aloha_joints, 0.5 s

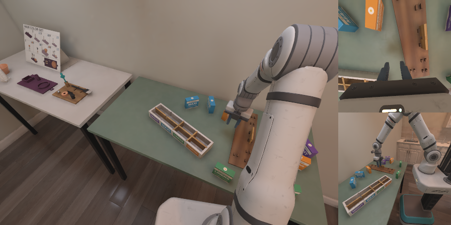R joints 9 34 110 1 36 15, 560 -79 938, 1 1 -100, -42 -91 -1, 30. Torso joints 558. Base. Camera 2 162 1588, 67 10 -74, 15 -99 0
[0.161, 0.598, 1.912, 0.014, 0.628, 0.266, 0.27, 0.558, 0.000, 0.000, 0.000]

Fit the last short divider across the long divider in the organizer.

[0.358, 0.716, 1.730, 0.012, 0.686, -0.059, 0.27, 0.558, 0.000, 0.000, -0.001]
